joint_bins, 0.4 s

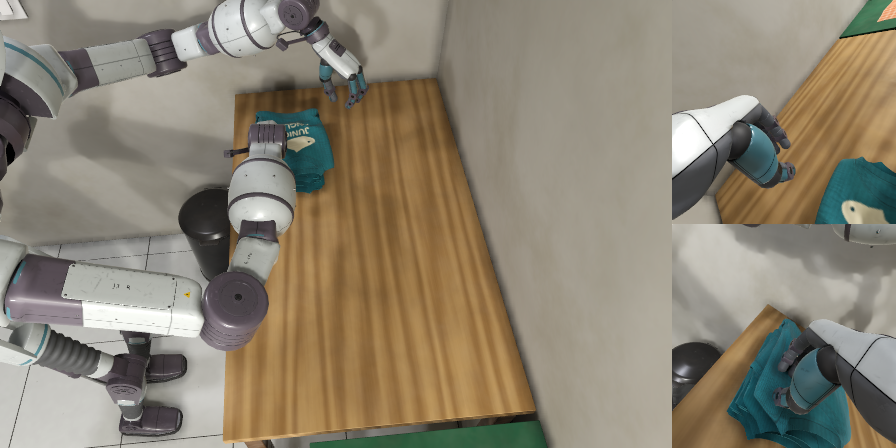R joints 92 8 -89 94 72 -46 -5, 553 335 91, 0 12 -99, 1 99 12, 29, tips 21 34 153, 30 83 155, 6 83 154. L joints 63 52 -21 97 68 -79 -8, 762 391 236, 0 -1 -100, -87 49 0, 26, tips 21 -35 153, 30 -81 155, 6 -81 155. Torso joints 472. Base. Camera 684 -688 1181, 2 58 -81, 100 -9 -3

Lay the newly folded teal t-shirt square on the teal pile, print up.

127 128 128 127 127 129 128 59 128 129 128 128 126 128 128 127 128 128 128 128 128 128 128 128 54 128 128 128 128 128 128 128 128 128 128 128 128 128
